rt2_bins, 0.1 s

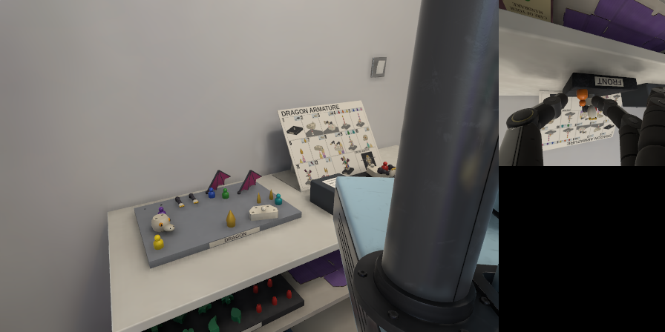R 668 -107 59, 44 71 -55, -82 57 8, 42, tips 0 -38 177, 30 121 161, 0 28 178, -30 124 157. Camera -233 291 409, 93 17 -34, 17 -98 -4

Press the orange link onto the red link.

0 126 125 131 128 128 128 197 128 128 128 128 128 129 128 128 128 128 128 128
